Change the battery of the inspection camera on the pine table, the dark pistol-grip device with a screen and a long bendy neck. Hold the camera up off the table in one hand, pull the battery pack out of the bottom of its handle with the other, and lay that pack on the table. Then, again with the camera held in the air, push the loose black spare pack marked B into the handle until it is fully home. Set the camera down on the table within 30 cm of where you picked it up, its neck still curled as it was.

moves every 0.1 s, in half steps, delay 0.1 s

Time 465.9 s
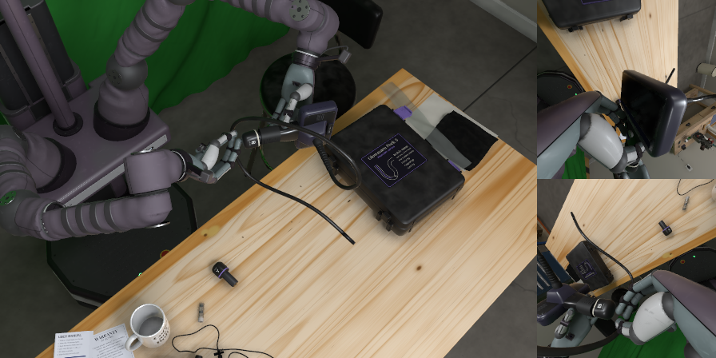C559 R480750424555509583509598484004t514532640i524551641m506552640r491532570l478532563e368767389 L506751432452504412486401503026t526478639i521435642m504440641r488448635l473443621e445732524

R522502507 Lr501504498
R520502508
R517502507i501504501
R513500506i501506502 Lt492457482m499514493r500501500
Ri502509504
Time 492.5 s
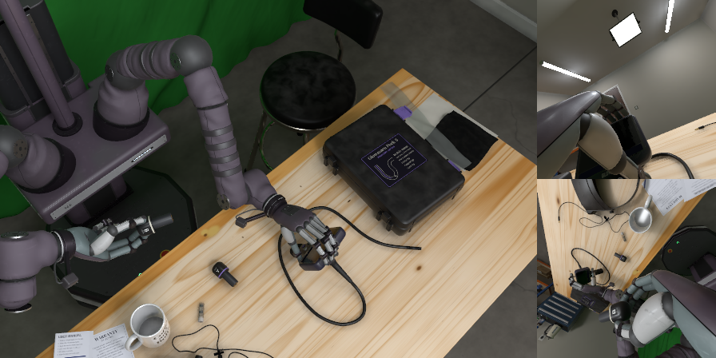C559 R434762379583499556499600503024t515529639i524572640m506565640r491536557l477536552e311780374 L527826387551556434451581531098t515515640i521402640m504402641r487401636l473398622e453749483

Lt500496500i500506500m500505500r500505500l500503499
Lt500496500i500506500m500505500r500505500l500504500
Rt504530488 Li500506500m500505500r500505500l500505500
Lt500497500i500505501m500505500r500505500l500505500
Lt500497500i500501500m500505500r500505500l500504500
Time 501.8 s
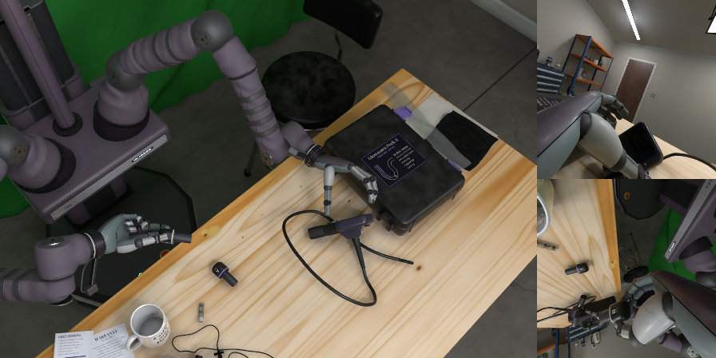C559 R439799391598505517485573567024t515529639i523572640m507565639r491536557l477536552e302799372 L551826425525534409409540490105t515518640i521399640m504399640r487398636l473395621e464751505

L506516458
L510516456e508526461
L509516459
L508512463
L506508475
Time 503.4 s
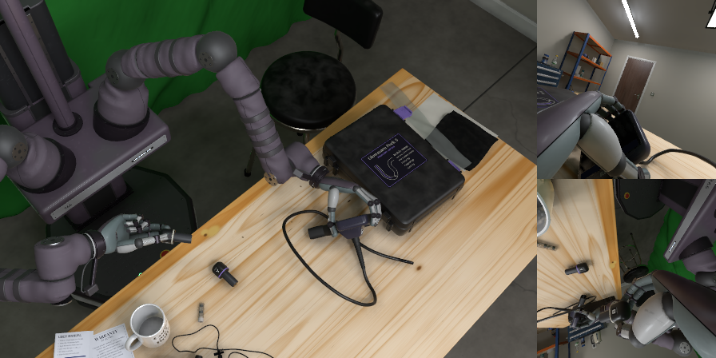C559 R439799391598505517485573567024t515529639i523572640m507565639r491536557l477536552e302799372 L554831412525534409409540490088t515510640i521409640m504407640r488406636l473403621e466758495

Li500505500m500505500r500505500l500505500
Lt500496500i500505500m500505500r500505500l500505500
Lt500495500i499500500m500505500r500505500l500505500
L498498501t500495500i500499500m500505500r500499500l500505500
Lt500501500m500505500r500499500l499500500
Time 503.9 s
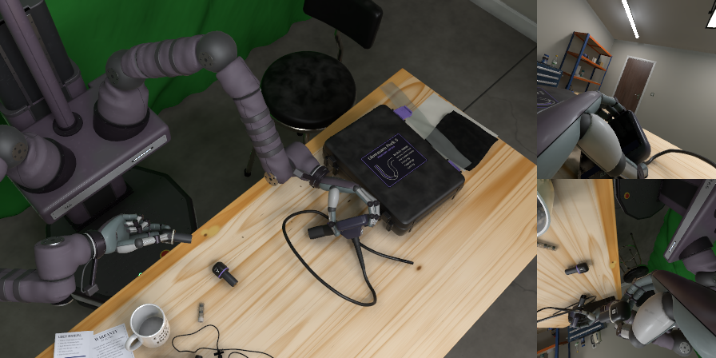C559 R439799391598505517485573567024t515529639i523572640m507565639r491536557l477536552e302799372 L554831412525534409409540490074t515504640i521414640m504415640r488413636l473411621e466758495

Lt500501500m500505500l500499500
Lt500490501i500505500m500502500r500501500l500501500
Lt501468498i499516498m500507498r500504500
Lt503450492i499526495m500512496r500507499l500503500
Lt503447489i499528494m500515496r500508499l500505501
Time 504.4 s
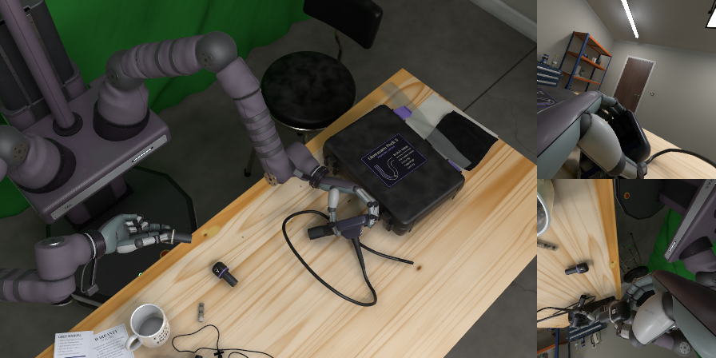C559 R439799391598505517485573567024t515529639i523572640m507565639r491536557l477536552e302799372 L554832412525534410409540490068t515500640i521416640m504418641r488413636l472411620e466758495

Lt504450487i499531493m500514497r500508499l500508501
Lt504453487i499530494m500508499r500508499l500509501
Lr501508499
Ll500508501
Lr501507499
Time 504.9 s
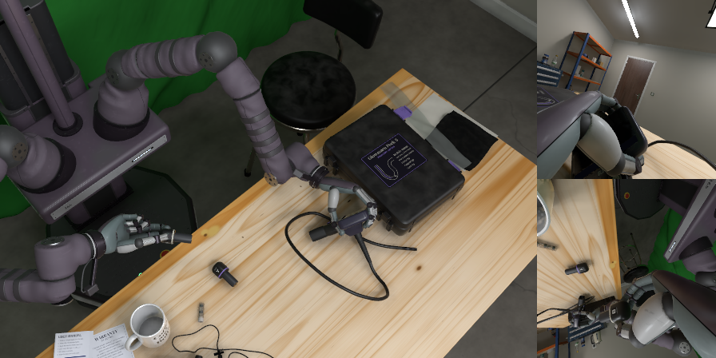C559 R439799391598505517485573567024t515529639i523572640m507565639r491536557l477536552e302799372 L554832412525534410409540490052t516492640i520420639m504430638r487421635l472412620e467758495

hold
hold
hold
L499494503
Lt501452486l502507500
Rt501529489
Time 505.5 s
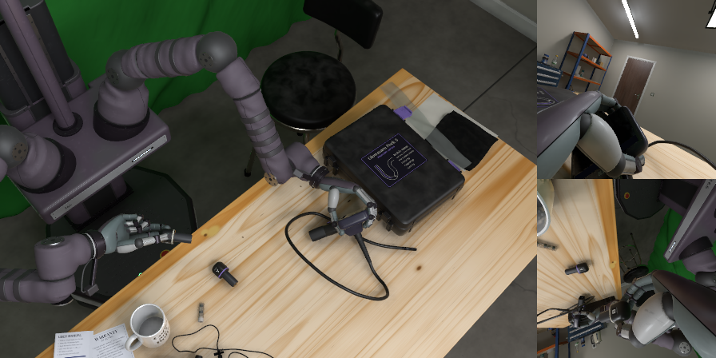C559 R439799391598505517485573567024t515529639i523572640m507565639r491536557l477536552e302799372 L554831412525534409409540490052t516492640i520420639m504430638r488421635l472413621e466758495

hold
hold
L496488499
L493478498
L489462493
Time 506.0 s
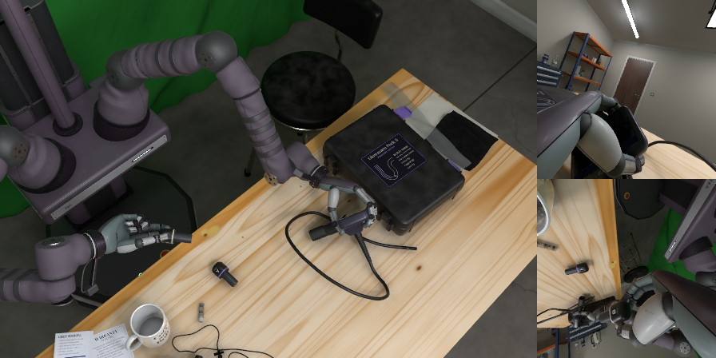C559 R439799391598505517485573567024t514529639i523572640m507565639r491536557l477536552e302799372 L554831412525534409409540490052t516492640i520420639m504430638r488422635l472412620e466758495

L487452492
L485444488
L483444489t500452486l501508501
L482444485503502501500
L480446479503506503500
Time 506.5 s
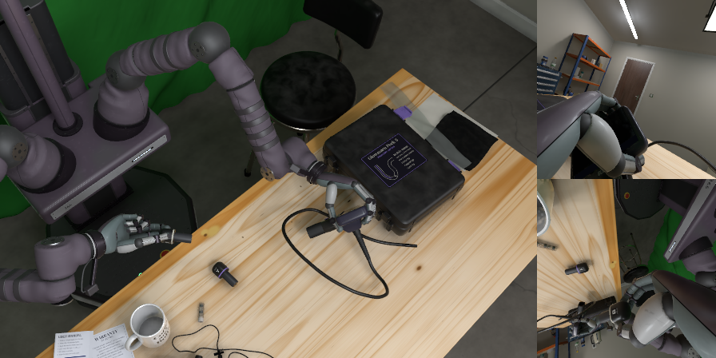C559 R439799391598505517485573567024t514529639i523572640m507565639r491536557l477536552e302799372 L551821410525534409409540490052t516492640i520420639m504430638r488421635l472412620e462752497

L478448474506510506500
L475452464510514509500
L472452461515514512500
L469454460515516514500
L468454462517516513500
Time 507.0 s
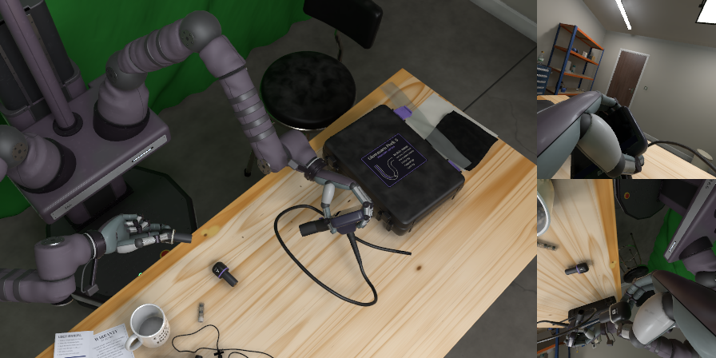C559 R439799391598505517485573567024t514529639i523572640m507565639r491536557l477536552e302799372 L546811402515542410406534500052t515492640i520420639m504430638r488421635l472412620e457745499

L469458466517514511500
L474464473514512510500
L478470480511510507500
Lt499452486i500529495l500508501
L492490496
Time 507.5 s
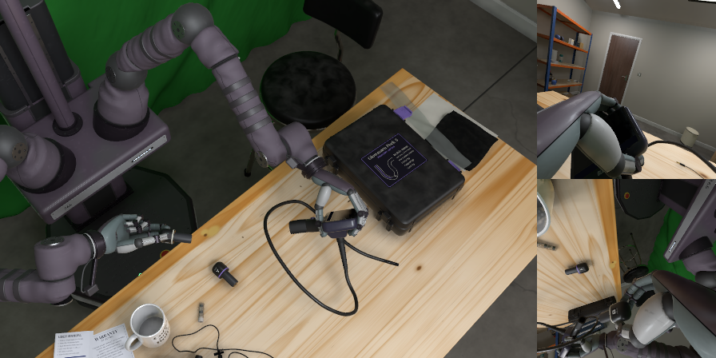C559 R439799391598505517485573567024t514529639i523572640m507565639r491536557l477536552e302799372 L539804396503552415404526513052t515492640i520420639m504430638r488421635l472412620e453741501

hold
hold
hold
Ll501507501
hold
hold
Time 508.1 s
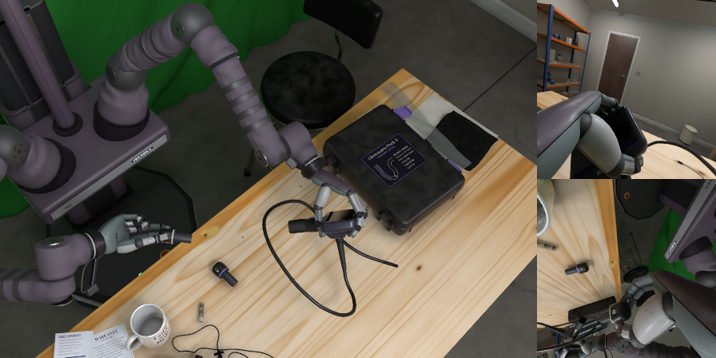C559 R439799391598505517485573567024t514529639i523572640m507565639r491536557l477536552e302799372 L539804395502552415404526513052t514491640i520420639m504430638r488421635l472411620e453741501

Rt503529489i497478493m500491497 L499498503
hold
hold
L493490498503502503500t502453487i500529495r500506499
L487484492508504504500
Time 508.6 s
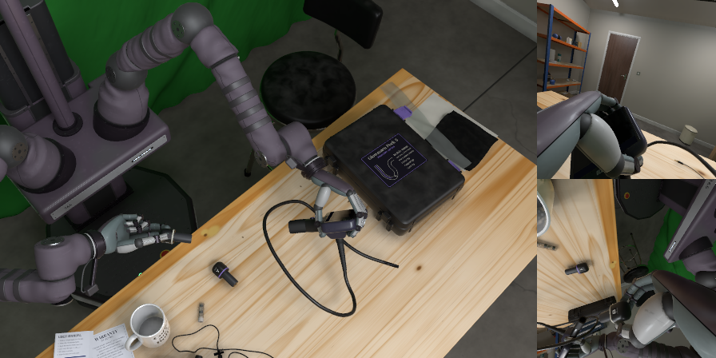C559 R439799391598505517485573567024t514529639i523572640m506565639r491536557l477536552e302799372 L539804395502552415404526513052t513491640i520420639m504430638r488421635l472411620e453741501

L476470485513506506500
L468464481516508509500
L463460479518508511500
L461460480520508510500
R499494503504502499500 L460462482520508508500
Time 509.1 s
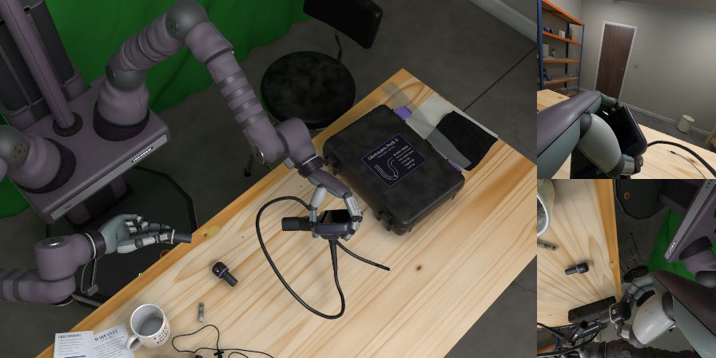C559 R439799391598505517485573567024t514529639i523572640m506565639r491536557l477536552e302799372 L534800392496559420404519519052t514491640i521420639m504430638r487421635l472411620e449738500

R498490505510502499500 L461462484520508508500
R496484508518504496500 L462464488520506508500t503452487
R495480510523504494500e499544496 L462464488520506508500
R493476511529506492500e501560497 L460466488519504506500
R493474511531506491500e504566499 L460468488519504506500
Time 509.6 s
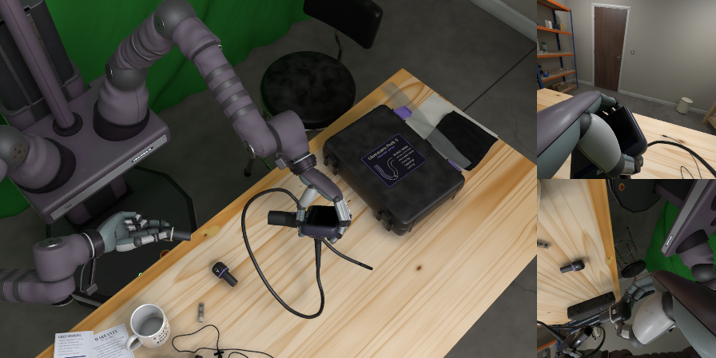C559 R439797391599502515487567573024t514529639i523572640m506565639r491536557l477536552e302802372 L525793388487570430404510527052t514492640i521420639m504430638r487421635l472411621e443735498

R495474510532508493500e506562500 L460470488519504506500
R495474510530506494500e507564502 L461470490519504506500
R493474511530506494500e510560503 L461472490519502506500
R493472511529506492500e506550504 L461474492519502506500
R493472511531506491500e506552506 L461474490518502504500
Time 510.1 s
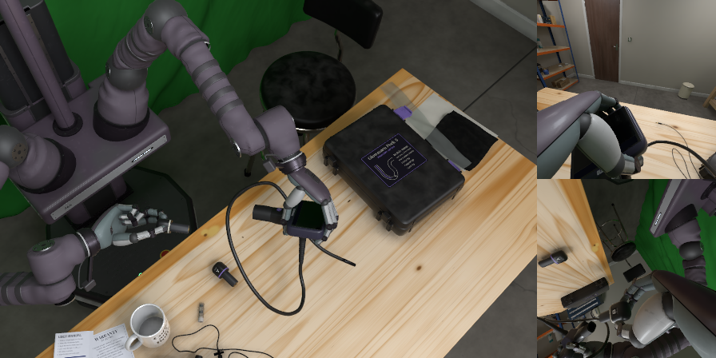C559 R437791393599494509495546588024t514529639i523572640m506565639r491536557l477536552e303818372 L516787386482579442405500530052t514492640i521420639m504430638r487421635l472411621e438733495

R496474512531506491500e509556507 L459476491518502504500
R496474512531506491500e507554508 L459476491518502502500
R496474512529506492500e507546508 L458478489516502503500
R494474513529506492500e505540509 L458480489516502503500
R494472513530506494500e508544510 L457480487516500503500
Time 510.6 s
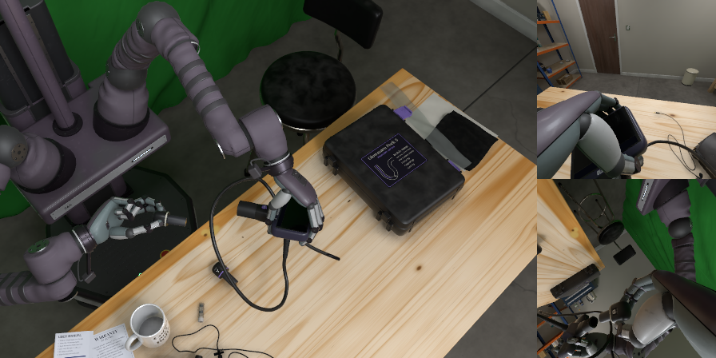C559 R437786394599487503501527596024t514529639i523572640m506565639r491536557l477536552e304826374 L508783384479585452405494531052t514492640i521420639m504430638r487421635l472411621e435732492

R494472513532506493500e510550511 L456482488516500503500t503452486
R494472513531506491500e513548512 L456480488515500501500
R496474514529506492500e512542511 L457484487513500502500
R496472514529508492500e508532510 L459484487513500502500
R496472512530508494500e501526508 L461486486512500504500
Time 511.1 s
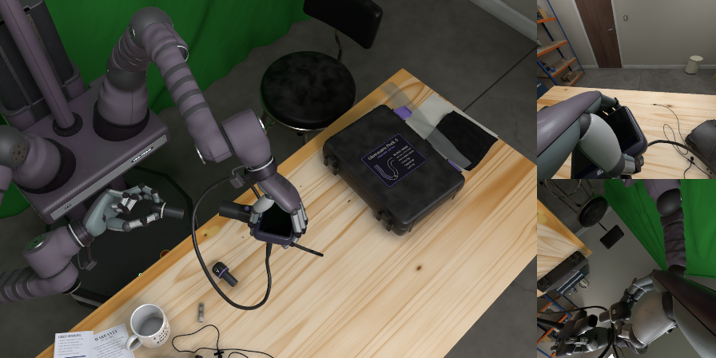C559 R435780396598483494506504600024t514529639i523572640m506565639r491536557l477536552e305836376 L498780381478590461405489530052t515491640i521420639m504430638r487421635l472411621e431733488

R494472513529506492500e501522508 L461486486511498502500
R495478510525504493500e503520508 L466490488510498503500
R497484510519504493500 L474492492507498502500
R498490507 L487492498
hold
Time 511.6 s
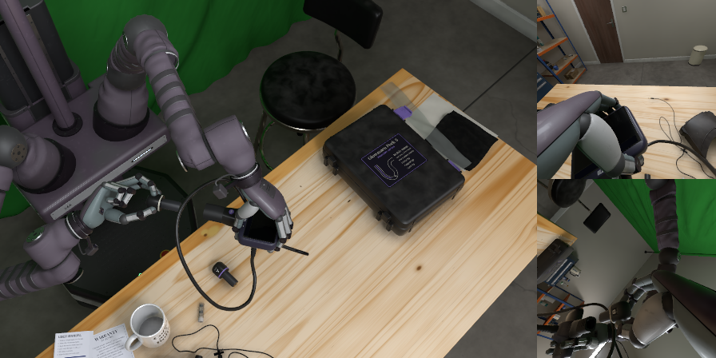C559 R435774397597480486511483598024t514529639i523572640m506565639r491536557l477536552e306840378 L491778378476592468405485528052t515491640i521420639m504430638r487421635l472411621e429734483

R499496504
R499496504500500500500
hold
hold
hold
hold
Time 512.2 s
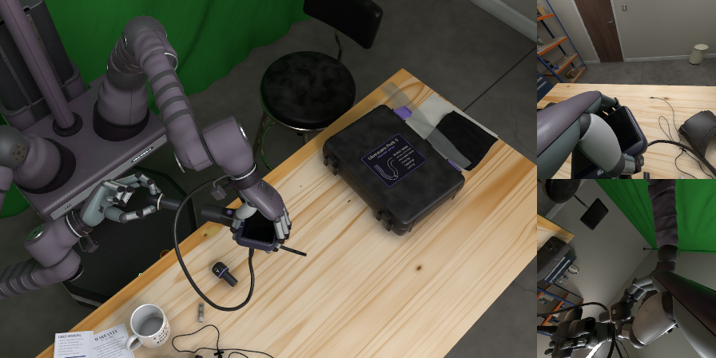C559 R435774398597480485511481598024t514529639i523572640m506565639r491536557l477536552e306840378 L490778378476592468405485528052t515491640i521420639m504430638r487421635l472411621e428734482

hold
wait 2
R506498500
R516498499
R528498495502498499500
R537498491
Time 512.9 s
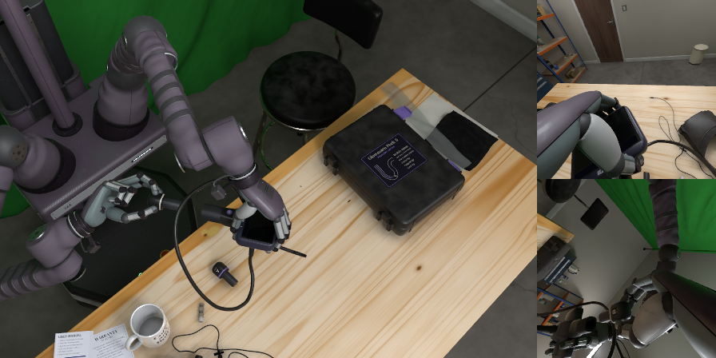C559 R436774397597480485511481598024t514529639i523572640m506565639r491536557l477536552e307840377 L490778378476592468405485528052t515491640i521420639m504430638r487421635l472411621e428734482

R543498489504498499500
R543498489t504529489i497478492
R537498491502498499500 L499496504
R528498495
hold
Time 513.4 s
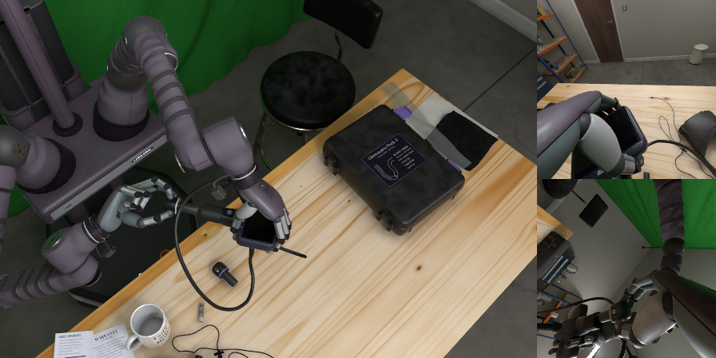C559 R445774395597480486509479597024t515529639i524572640m506565639r491536557l477536552e315841376 L490778378476592468405485528052t515491640i521420639m504430638r487421635l472411621e428734483

hold
R501498502
hold
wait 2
R499498503502500499500
R501498502
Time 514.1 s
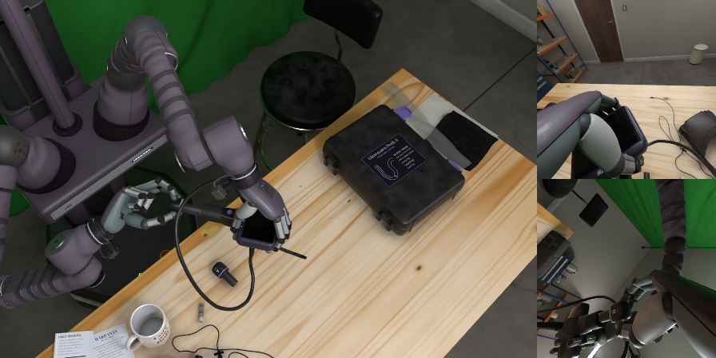C559 R446774394597479486509479597024t515529639i524572640m506565639r491536557l477536552e317840376 L490778378476592468405485528052t515491640i521420639m504430638r487421635l472411621e428734483

R501498504501502497500 Li499529496r500506500l500506500
R503498503
R505498502499504498500
R509498501499502498500 L499496504i500530494r500507499l501507501
R511498501
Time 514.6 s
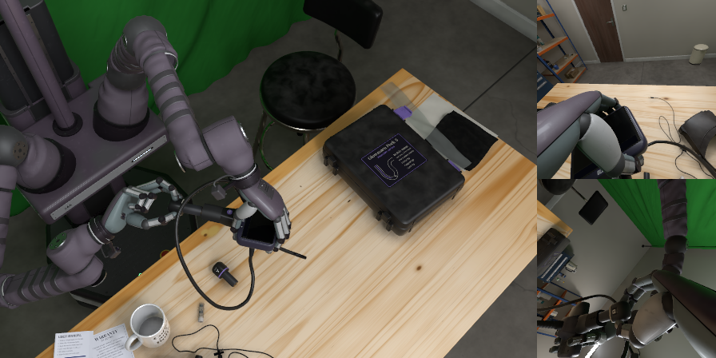C559 R447774394596478485510478597024t515529639i524572640m506565639r491536557l477536552e318841376 L490778378476592468405485528052t515491640i521419640m504430638r487421636l472411620e428734483

R513498502
R511498502
R508498504
R503498503
R501498502
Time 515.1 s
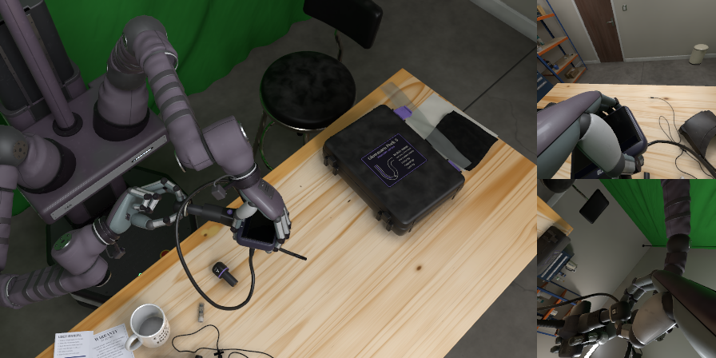C559 R450774394596478485510478597024t515529639i524572640m506565639r491536557l477536552e320842376 L490778378476592468405485528052t515491640i522419640m504430638r487422636l473411620e428734483

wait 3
R503498501
R509498501
R517498500
R523498500
R527498499
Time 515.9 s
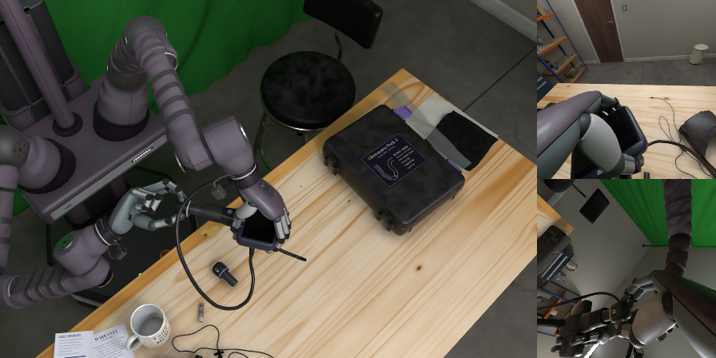C559 R451774393596478485510478597024t515529639i524572640m506565639r491536557l477536552e322841376 L490778378476592468405485528052t515491640i522419640m504430638r487422636l473411620e428734483

R527498499499500498500
R527500497
R523500498
R521500499
R517498500
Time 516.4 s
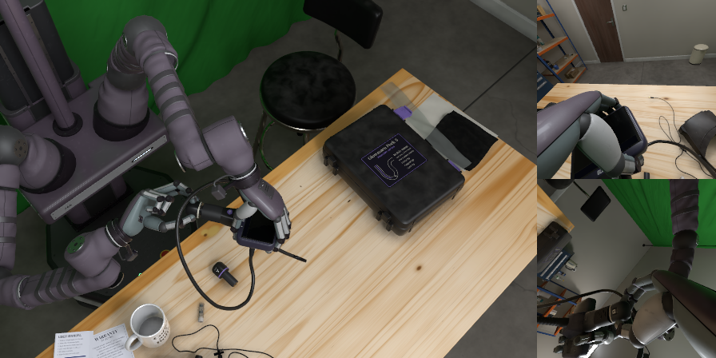C559 R457774392596477485510478597024t515529639i524572640m506565639r491536557l477536552e327841375 L490778378476592468405485528052t515491640i522419640m504430638r487422636l473411620e428734483

R516498499t503532487i497477492m500490496
R518500498t503536484i497474491m500487495
R518500496499502498500t504540482i497472490m500485494
R520500495t505541480i496470489m500483493
Rt506541480
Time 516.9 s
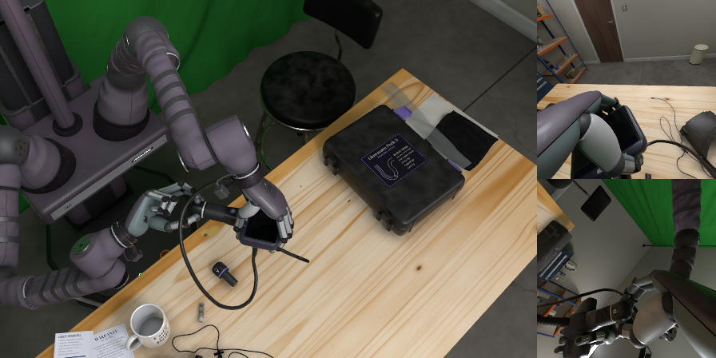C559 R459774392596477485509478597023t514531638i524572639m506565639r491536557l477536552e330842376 L492778378476592468405485528052t515490639i522418639m504429638r487421636l473410620e429734482

Lt504453486i498530494m500509498r501508499l500505501
Rt507542478i497474492m500481491
hold
Li499531494l500505501
hold
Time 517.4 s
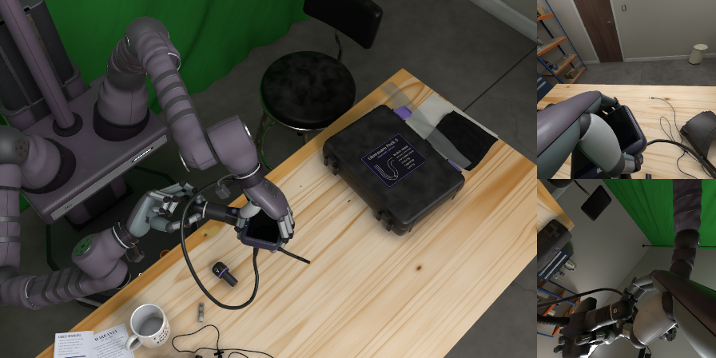C559 R460774392596476486509478597022t513532638i525573640m506566639r491536557l477536552e331842376 L492778378476592469405485528052t515489639i521417639m504428638r487420636l472409620e429734482

R513500495
R515500495
R517500494
R521500495
R523500494
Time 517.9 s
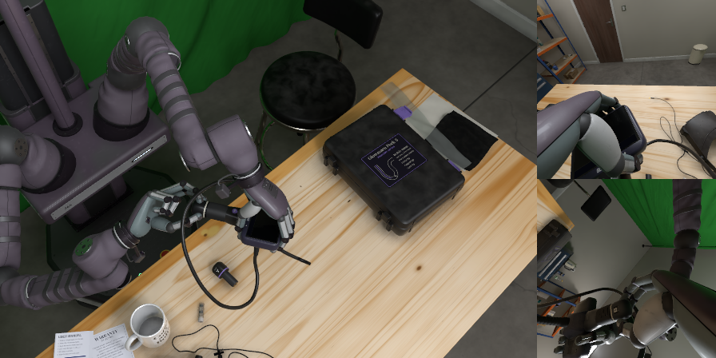C559 R460774392596476486509478597022t514533637i526574640m506566639r491536557l477536552e331842376 L492778378476592469405485528052t515489639i521417639m504428638r487420636l472408620e429735482

R523500492 Lr501508498l500505501
R520500491
hold
Lr500508499l500505501
hold
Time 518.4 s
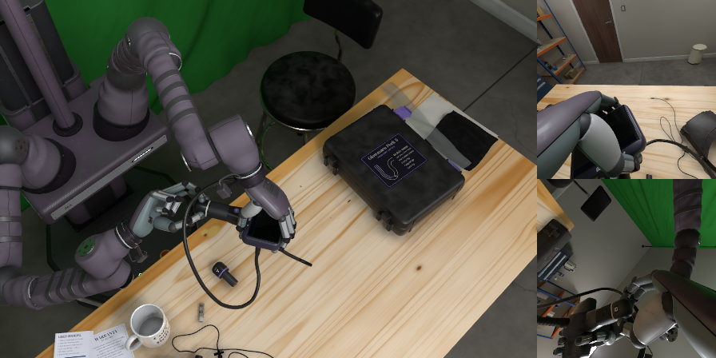C559 R462774393596476487508478597022t513534637i526575640m506567639r491536557l477536552e332842376 L493778378476592469405485529052t514488639i521416639m504426639r487419636l472406620e430735482

hold
R518500490
R521500488
R525500487
R527500486
R529502486502506499500
R528502484
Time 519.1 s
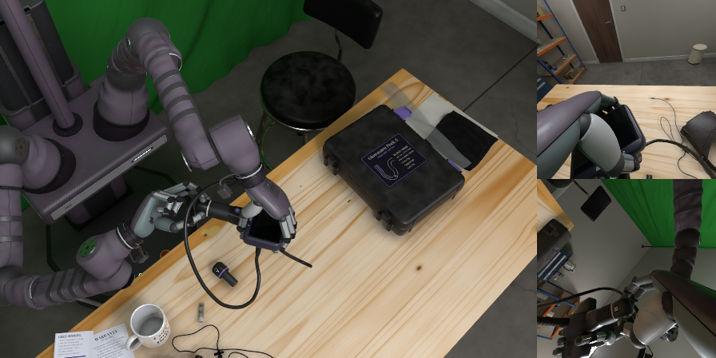C559 R462774392596476487508479597021t513535636i526576640m506567639r491536557l477536552e333842376 L493778378476592469405485529052t514487639i521415639m504425639r487418636l472405620e430735482

R526502485 Lr501508499
Rt507537481
hold
hold
R519502487
R513502489
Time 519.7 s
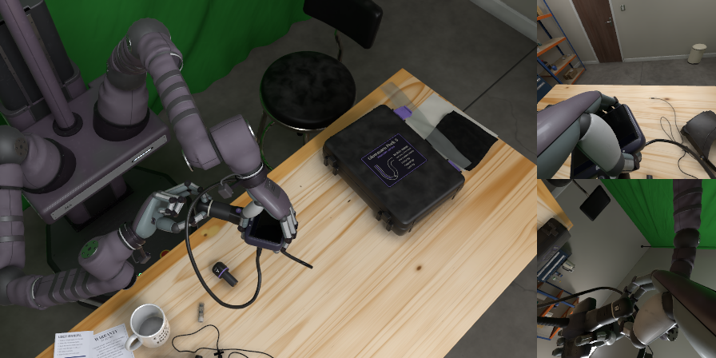C559 R463774392596475487507478597021t513536636i526576640m506567639r491536557l477536552e335842376 L493778378475592469406485529052t514486639i521414639m504425639r487417636l473404619e430735482

R505500490
R497500492501506502500
R490500497
R487500500
R484498501501506502500
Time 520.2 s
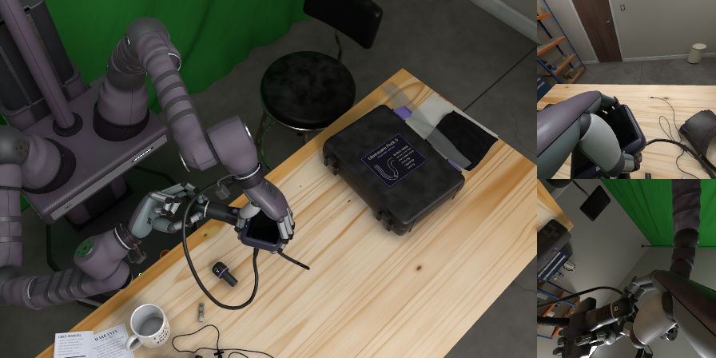C559 R461774392596476486508478597021t514535636i526576640m506567639r491536557l477536552e332842376 L491778378475592469406484529052t514487639i521416639m504426639r488418636l473405620e430735482

R480498505
R480496505
R481498507t506537481i495473493m500483492 Li499529495m500508498
R485496505t505532485i495478495m500487494l500500499
R486496507t505535483i495477494m500486493
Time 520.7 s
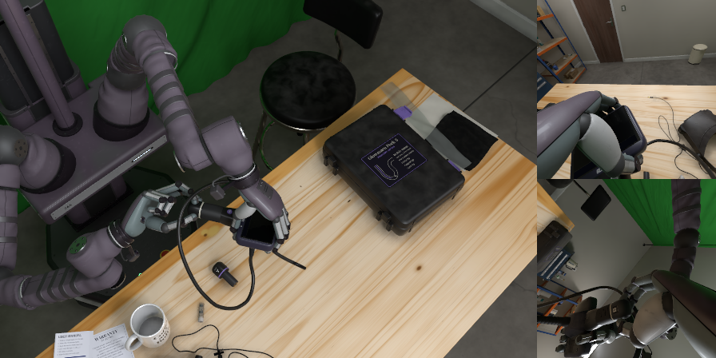C559 R457774392596477484511478597022t514533637i526574640m506565639r491536557l477536552e328841375 L489778378476592469405485528051t515490639i521419639m504429638r488420636l472408620e428734483

Rt506539480i495474493m500483492
Rt506541478i495473492m500482492
Rl500500501
hold
hold
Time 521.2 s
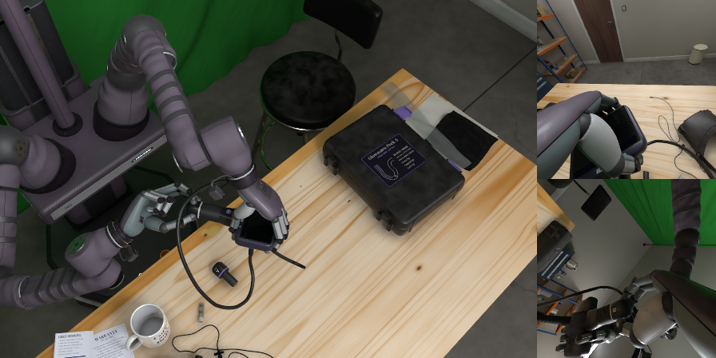C559 R457774392596477484511478597022t514533638i525574640m506565639r491536557l477536552e327841375 L489778378476592469405485528051t515490639i521419639m504429638r488421636l472409620e428733483

R498498507
R504498505t504532485i497479495m500487494
R506498504t501512496i499493499m500495498
Rt500499500i500501500m500501500 Lt504453486m500506499r500506499l501502500
Rt500497500i499503500m500503500
Rt500496500i499505500m500505500
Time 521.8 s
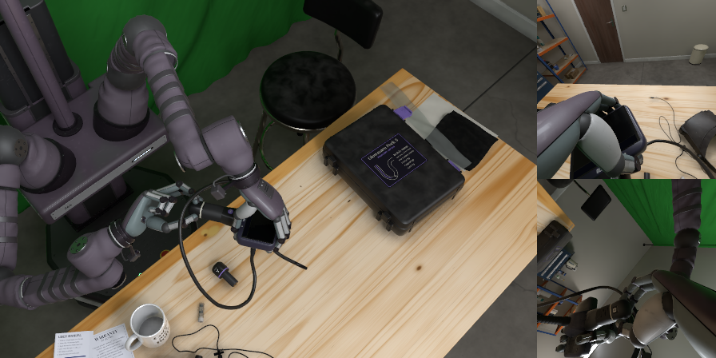C559 R458774392596477484511478597024t514531638i526575640m505566640r491536557l477536552e328841375 L490778378476592469405485528051t515490639i521419639m504429638r488421636l472409620e428734483

Rt500480501i499510500m501511500r500498505l501498504
Rt501480501i499507500m501508500r500496508l500498505
Rt501487501i499500500m501501500r500496508l500498505
Ri499493500r500499507l500498505
Ri500491500r500500505l501498505
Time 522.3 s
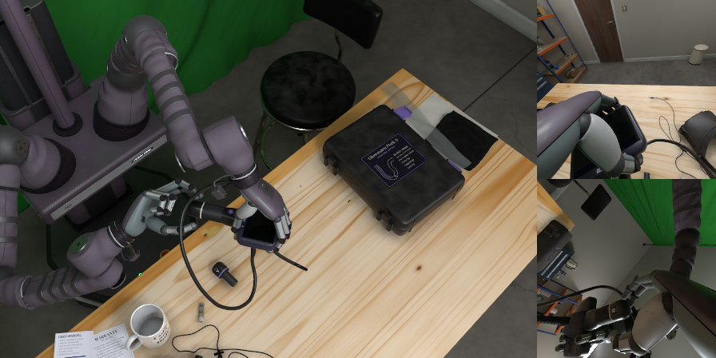C559 R458774392596477484511478597054t515511639i524584640m506576640r491532564l477534557e328842375 L490778378476592468405485528051t515490639i521419639m504429638r487421636l473408620e428734483

Ri500491500
Rm500500501r500500502l500499502
hold
Rl500500501
Ri499498500
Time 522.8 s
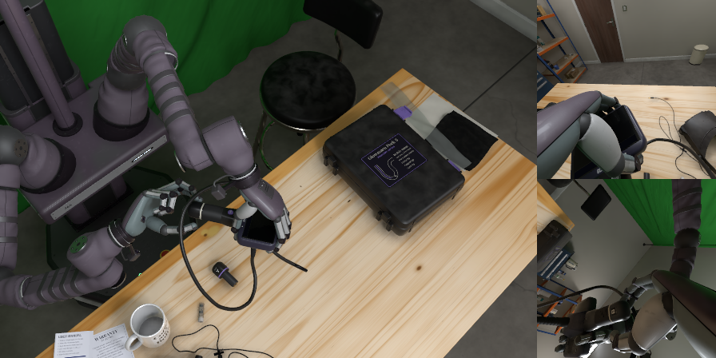C559 R458774392596477484511478597047t515512639i524574640m506573641r491533570l477531562e328842376 L490778378476592468405485527051t515489639i521418639m504429638r487421636l473408620e428734483

Ri499497500
hold
R498498505
R494496508 Lt502453486m500506499l500503501
R488496513i500498500
R479494518
R460496520 Ll500501500
